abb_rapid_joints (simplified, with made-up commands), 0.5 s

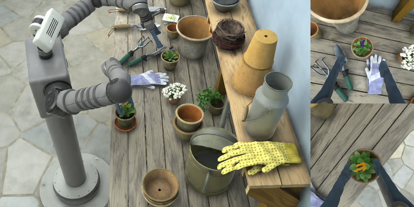R joints -46 147 57 141 -107 90 125, 350 -190 132, 18 -26 -95, -83 -56 -1, 61. L joints 98 39 -79 97 -134 107 12, 631 172 236, 42 -8 -91, -19 -98 0, 101. Camera 114 -1382 1592, 20 62 -76, 96 -28 3
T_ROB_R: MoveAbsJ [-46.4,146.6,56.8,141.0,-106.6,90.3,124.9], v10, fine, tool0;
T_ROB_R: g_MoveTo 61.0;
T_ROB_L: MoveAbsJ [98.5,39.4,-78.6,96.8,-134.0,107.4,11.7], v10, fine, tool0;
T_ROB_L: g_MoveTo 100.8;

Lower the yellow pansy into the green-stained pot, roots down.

T_ROB_R: MoveAbsJ [-45.8,146.2,57.1,140.8,-105.5,90.6,123.7], v10, fine, tool0;
T_ROB_R: g_MoveTo 92.1;
